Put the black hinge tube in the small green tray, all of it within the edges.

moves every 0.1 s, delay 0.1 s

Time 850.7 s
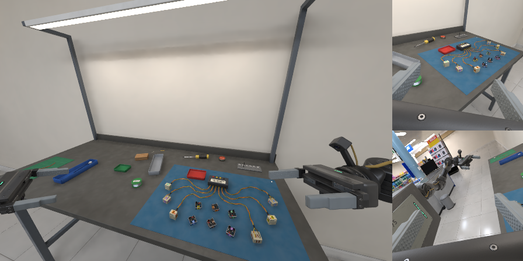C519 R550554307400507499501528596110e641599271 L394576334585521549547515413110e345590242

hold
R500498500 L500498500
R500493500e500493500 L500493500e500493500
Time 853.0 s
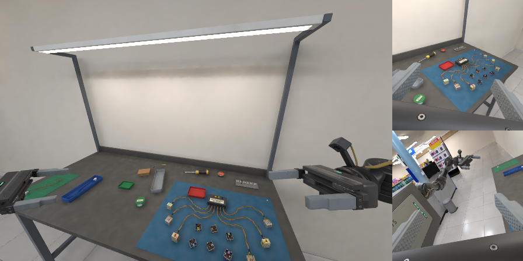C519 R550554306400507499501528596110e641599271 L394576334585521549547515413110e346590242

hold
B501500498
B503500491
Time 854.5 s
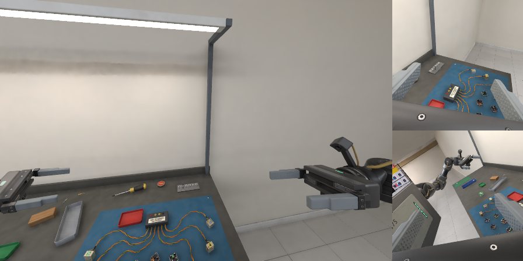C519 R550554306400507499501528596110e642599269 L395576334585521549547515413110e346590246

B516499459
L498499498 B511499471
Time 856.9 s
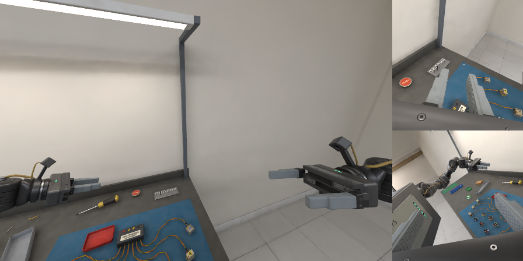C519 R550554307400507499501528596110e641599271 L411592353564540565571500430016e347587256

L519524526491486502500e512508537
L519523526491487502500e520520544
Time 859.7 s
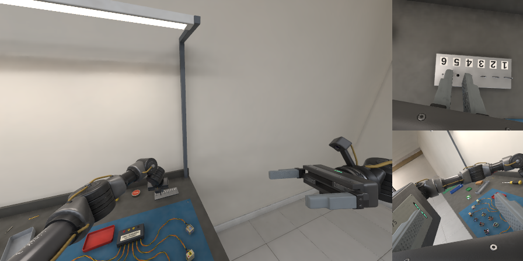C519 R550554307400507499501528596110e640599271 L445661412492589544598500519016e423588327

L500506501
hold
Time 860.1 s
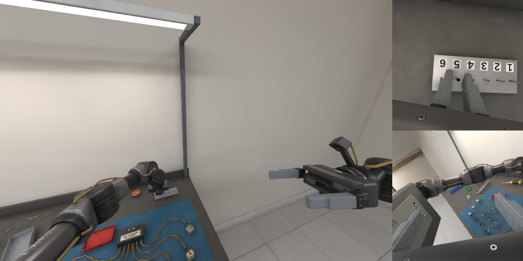C519 R550554307400507499501528596110e641599271 L445662413492589545598499519016e424589327

hold
hold
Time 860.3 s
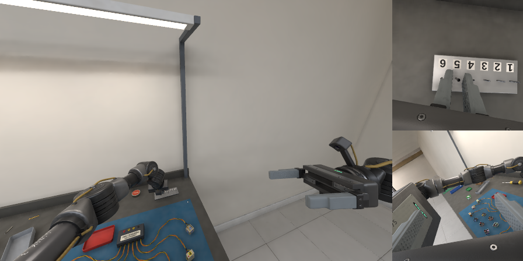C519 R550554307400507499501528596110e640599271 L445662413492589545598499519016e424588327

hold
L500500500
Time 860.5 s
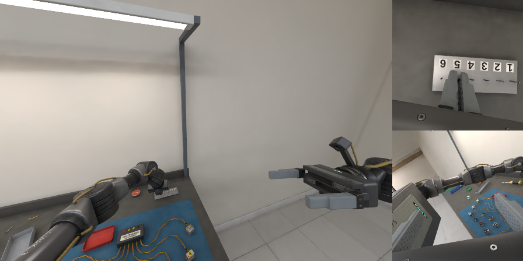C519 R550554307400507499501528596110e640599271 L445662413492589545598499519004e424588327

hold
hold
L500496500
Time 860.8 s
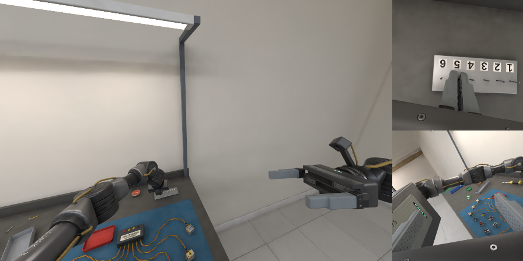C519 R550554307400507499501528596110e640599271 L445662413492589545598499519004e424588327

L500492500
L500486500
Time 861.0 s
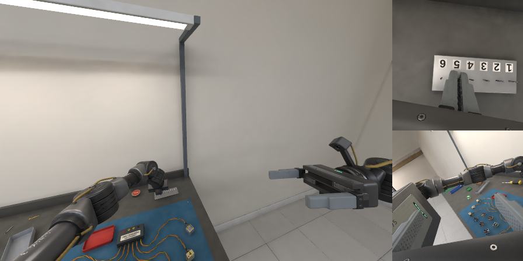C519 R550554307400507499501528596110e640599271 L445661413492589545598499519004e423588327

L500481499
L500476500
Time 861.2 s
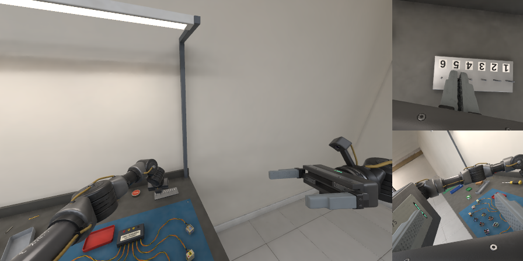C519 R550554307400507499501528596110e640599271 L445657413492589545598499519004e422586327

L500473500
L498474499
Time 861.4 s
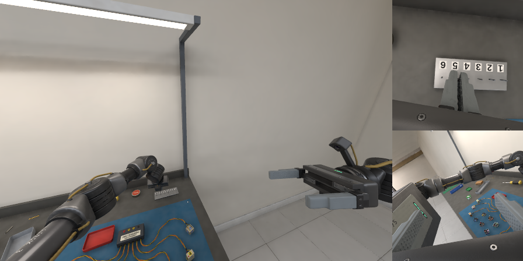C519 R550554307400507499501528596110e641599271 L445652413492589545598499519004e422583328

L497478498
L497488498
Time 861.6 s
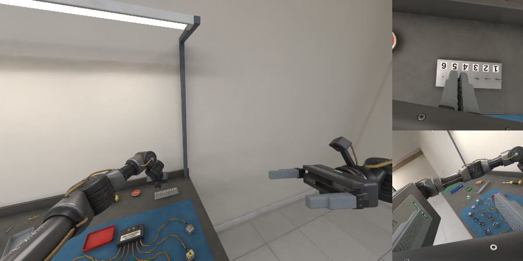C519 R550554307400507499501528596110e640599271 L445647412492589545598500519004e420581328

L499495499
hold
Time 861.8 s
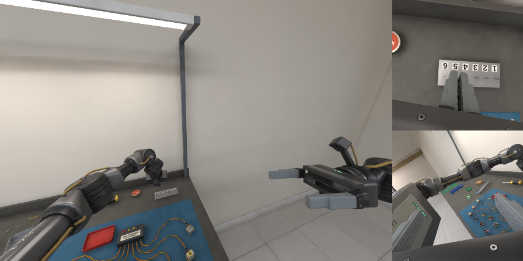C519 R550554307400507499501528596110e641599271 L444646412492589545598499519004e420580328

hold
L491498493500498500500
L479496485499496500500
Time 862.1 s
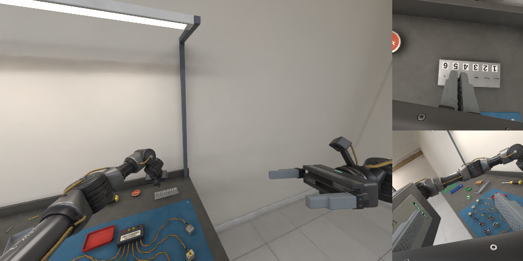C519 R550554307400507499501528596110e640599271 L444646412492589545598499519004e418580328

L465495475498494499500
L456494468498492498500
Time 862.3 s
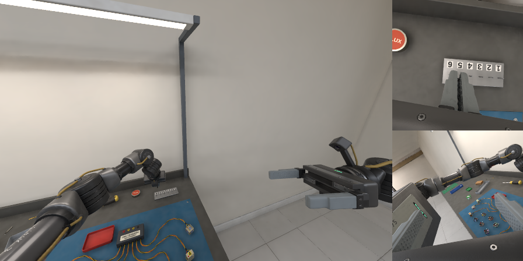C519 R550554307400507499501528596110e640599271 L439645408490589544597500523004e410581326

L451495464498491498500e447495481
L450495464498490498500e448487479
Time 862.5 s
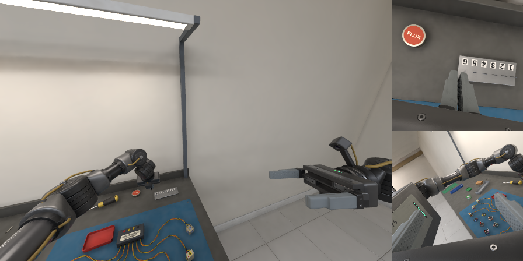C519 R550554307400507499501528596110e641599271 L430644401489590543596498528004e400581322

L451496464497491498500e452481478
L452497463497491498500e455479476
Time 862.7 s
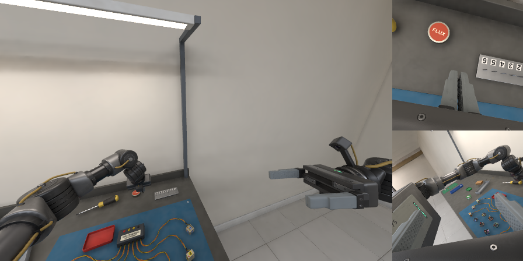C519 R550554307400507499501528596110e641599271 L420643394487590541594497535004e390577317

L451497463497491498500e457475474
L450498463497490498500e458475471
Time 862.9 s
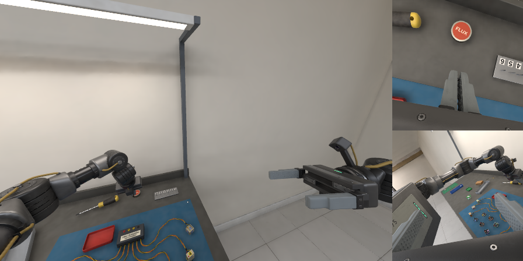C519 R550554307400507499501528596110e640599271 L410642387486591539591497540004e380573312

L450498463497490498500e462477470
L451499463498491499500e465478469
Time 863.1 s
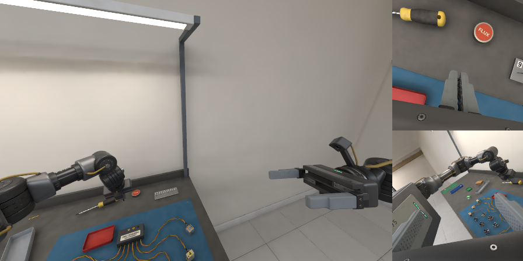C519 R550554307400507499501528596110e641599271 L400642380485592536588497547004e373568306

L451500463498491499500e467485467
L452499464498491498500
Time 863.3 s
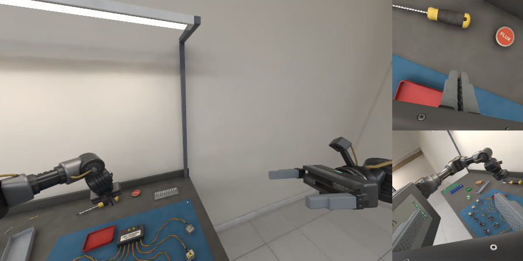C519 R550554307400507499501528596110e641599271 L387642370482593533584497554004e366564299

L451499464497491498500
L450500463498491498500
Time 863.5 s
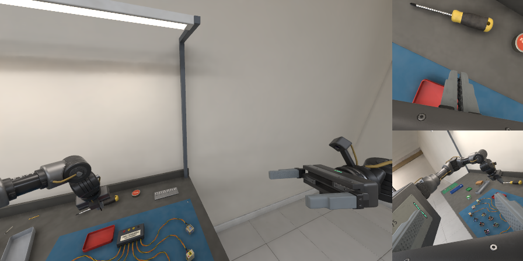C519 R550554307400507499501528596110e640599271 L380641365482593531582496558004e359564291

L451501464498491498500
L451501463498491499500
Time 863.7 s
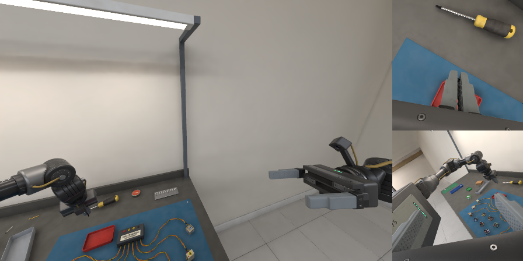C519 R550554307400507499501528596110e641599271 L368642356482594528577496564004e354565283

L451501463498490499500
L452501464498490499500
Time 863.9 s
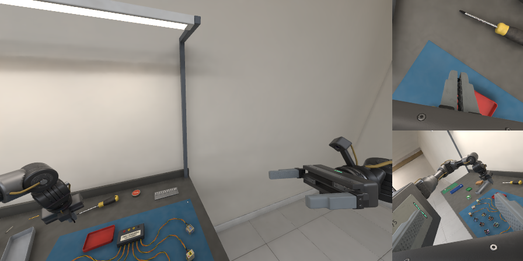C519 R550554307400507499501528596110e641599271 L360642350481594526574496568004e350565275

L451502463498491499500
L451502464498491499500
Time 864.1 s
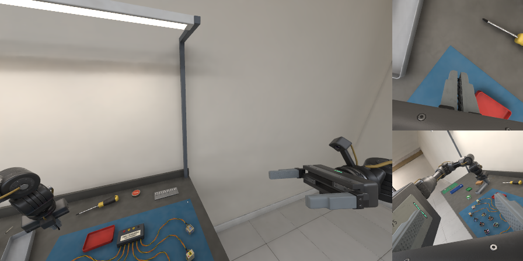C519 R550554307400507499501528596110e641599271 L350642343480595524568496573004e347565268

L451503464498491499500
L451503464498491498500
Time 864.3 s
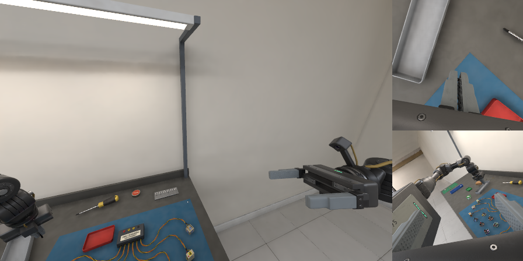C519 R550554307400507499501528596110e641599271 L338643333479596520562497578004e345566261

L452503464498491498500
L452504463498491499500
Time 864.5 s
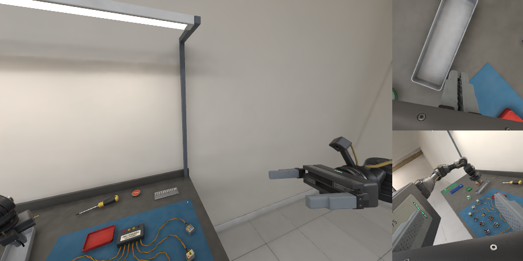C519 R550554307400507499501528596110e641599271 L330643328480596519559497581004e344566255

L453505464498491499500
L452505464498490499500
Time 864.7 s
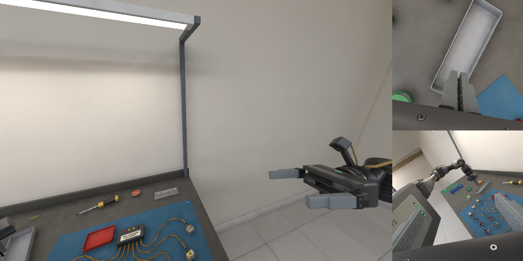C519 R550554307400507499501528596110e641599271 L320644321479597516554498584004e343566250

L451506464498490499500
L452508464498491499500
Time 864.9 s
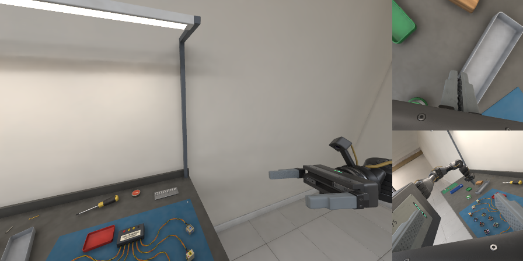C519 R550554307400507499501528596110e641599271 L311645313480597513547498588004e343566248

L452510463498491499500
L455511465498491499500
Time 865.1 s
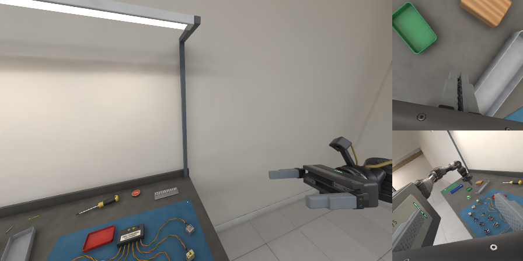C519 R550554307400507499501528596110e641599271 L301647306480597510542499591004e343566247

L460511470498493500500
L468511476499495500500
